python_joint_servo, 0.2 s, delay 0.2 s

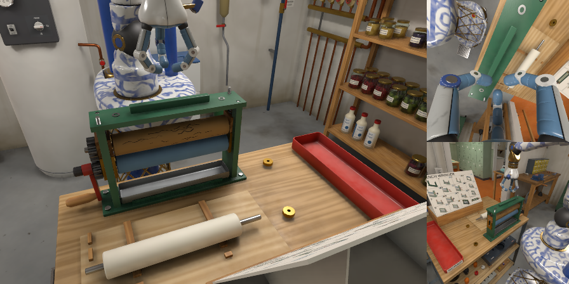R joints -38 3 -38 105 2 72 5, 429 12 324, 0 0 -100, 100 -8 0, 23, tips 0 -20 133, 17 10 133, -17 10 133. Torso joints 585. Base. Camera 987 -124 519, -77 34 -54, 39 92 2
arm.servo_j([-0.667, 0.052, -0.656, 1.841, 0.030, 1.258, 0.082])
arm.gripper.move(0.023)
arm.move_thumb(0.000, -0.020, 0.133)
arm.move_index(0.017, 0.010, 0.133)
arm.move_middle(-0.017, 0.010, 0.133)
torso.move(0.585)
base.move(0.000, 0.000, 0.000)

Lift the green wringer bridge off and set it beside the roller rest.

arm.servo_j([-0.668, 0.066, -0.644, 1.862, 0.039, 1.229, 0.024])
arm.gripper.move(0.024)
arm.move_index(0.017, 0.010, 0.132)
arm.move_middle(-0.018, 0.010, 0.133)
